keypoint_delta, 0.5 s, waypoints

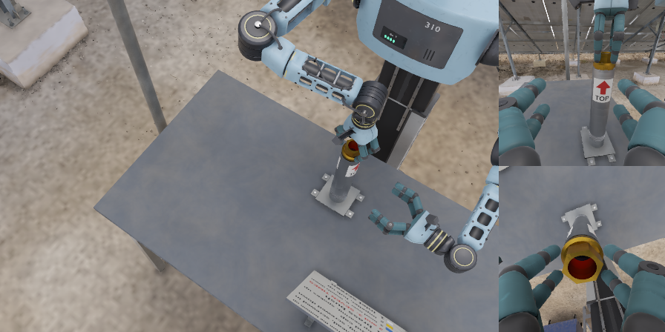R 250 1141 635, 0 100 1, -58 0 81, 50, tips 19 -33 131, 19 34 131, -19 33 131, -19 -33 131. L 325 1173 483, -73 0 69, 69 0 73, 85, tips 18 50 131, 19 -51 131, -19 -51 131, -19 50 131. Base. Camera 1477, -3 89 45, 100 3 0

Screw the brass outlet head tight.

R500500500486500519512501480t500512500i500488500m500488500r500512500 L500500500t500500500i500500500m500499501r500500500 B500500500
